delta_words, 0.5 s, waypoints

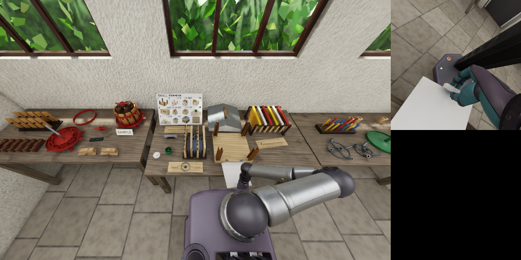R 317 965 244, -2 95 32, 5 32 -95, 10, tips 14 34 124, 24 58 125, 6 59 125, -10 43 56, -22 42 51. Base. Head 0 52. Camera 1758, 0 79 61, 100 0 0

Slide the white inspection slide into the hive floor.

R up 1 away 13 cw 1 close 10t503523491i498491497m499488495r500500500l501499501 B500500500
